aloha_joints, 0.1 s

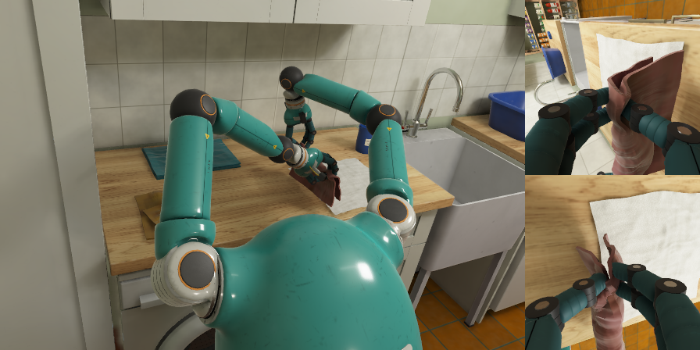R joints 132 66 -92 73 -84 107 -55, 583 -331 143, -2 -32 -95, -7 -95 32, 3, tips 0 -14 146, 12 4 146, -12 9 148. L joints 157 21 -113 96 -42 -4 166, 403 -315 139, 12 -86 -50, 14 51 -85, 2, tips 0 14 145, 12 -5 146, -12 -4 148. Torso joints 400. Camera -459 416 738, 75 -44 -49, -45 -89 10
[2.734, 0.368, -1.967, 1.677, -0.729, -0.064, 2.890, 0.01, 0.000, 0.014, 0.145, 0.012, -0.005, 0.146, -0.012, -0.004, 0.148, 2.299, 1.157, -1.601, 1.278, -1.461, 1.871, -0.953, 0.03, 0.000, -0.014, 0.146, 0.012, 0.004, 0.146, -0.012, 0.009, 0.148, 0.400]

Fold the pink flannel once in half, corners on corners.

[2.697, 0.335, -1.952, 1.654, -0.637, -0.144, 2.786, 0.00, 0.000, 0.003, 0.141, 0.012, 0.004, 0.142, -0.012, 0.007, 0.142, 2.303, 1.182, -1.612, 1.296, -1.489, 1.873, -0.986, 0.00, 0.000, -0.003, 0.141, 0.012, -0.003, 0.143, -0.012, -0.002, 0.143, 0.398]
